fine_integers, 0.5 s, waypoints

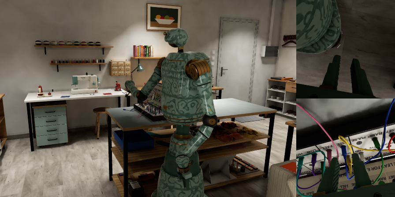R 105 -629 923, -54 1 -84, -2 -100 0, 23. L 106 260 554, -19 0 -98, -1 100 0, 20. Base. Camera 820 1432 1404, -35 -92 -20, -93 35 1
10464,-62858,92348,-30115,377,8851,2338,10561,25962,55411,100,-29496,-11,1977,0,0,0

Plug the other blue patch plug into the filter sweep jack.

16637,-67971,94593,-31005,5148,902,2338,10549,25961,55411,101,-29500,-10,1977,-1,1,1
